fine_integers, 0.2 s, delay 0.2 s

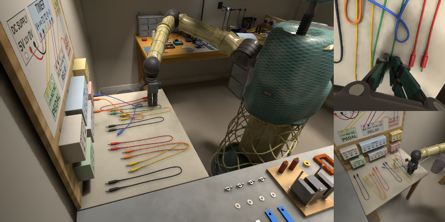R 575 -475 21, 0 0 -100, -51 -86 0, 14. Base. Camera 1171 255 676, -56 -57 -61, -73 69 3
57458,-47536,2058,-30279,8316,-65,1399,0,0,0

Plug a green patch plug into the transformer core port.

57483,-47533,1541,-30323,8323,-126,701,7,0,3
